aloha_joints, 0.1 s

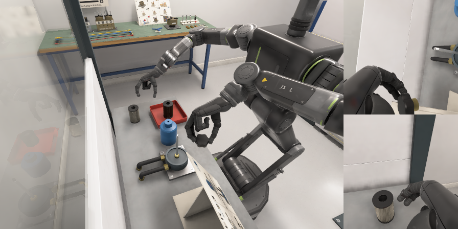R joints 55 68 -67 108 -137 43 -86, 530 -291 134, 27 51 -82, 88 -48 -1, 72, tips 15 3 124, 24 90 125, 7 90 125, -10 40 66, -21 39 59. L joints 112 48 -104 128 54 -78 41, 460 189 273, 29 46 -84, -84 54 0, 35, tips 15 -20 124, 24 -70 125, 6 -71 125, -10 -43 56, -22 -42 51. Torso joints 336. Base. Camera 680 515 709, -26 -70 -66, -94 34 0
[1.956, 0.846, -1.814, 2.227, 0.941, -1.365, 0.717, 0.37, 0.015, -0.020, 0.124, 0.024, -0.070, 0.125, 0.006, -0.071, 0.125, -0.010, -0.043, 0.056, -0.022, -0.042, 0.051, 0.957, 1.195, -1.161, 1.893, -2.395, 0.758, -1.499, 0.75, 0.015, 0.003, 0.124, 0.024, 0.090, 0.125, 0.007, 0.090, 0.125, -0.010, 0.040, 0.066, -0.021, 0.039, 0.059, 0.336, 0.000, 0.000, 0.000]

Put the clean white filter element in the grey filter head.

[1.954, 0.846, -1.815, 2.227, 0.939, -1.364, 0.718, 0.21, 0.017, -0.052, 0.114, 0.022, -0.054, 0.120, 0.006, -0.056, 0.120, -0.010, -0.043, 0.056, -0.022, -0.042, 0.051, 1.010, 1.098, -1.176, 1.746, -2.389, 0.770, -1.518, 0.75, 0.015, 0.003, 0.124, 0.024, 0.090, 0.125, 0.006, 0.091, 0.125, -0.010, 0.040, 0.066, -0.021, 0.040, 0.059, 0.337, 0.000, 0.000, 0.000]
